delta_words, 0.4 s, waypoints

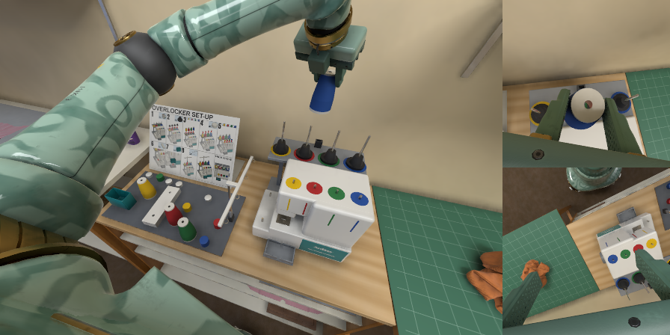R 245 2 86, 0 100 0, -87 0 49, 110. L 175 157 449, 38 77 51, 80 1 -61, 39. Base. Head 30 45. Camera 646, 0 70 71, 100 0 0

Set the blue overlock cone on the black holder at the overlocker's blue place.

R away 1 tipaway 0 L right 99 up 11 near 13 cw 5 close 10 B500500500
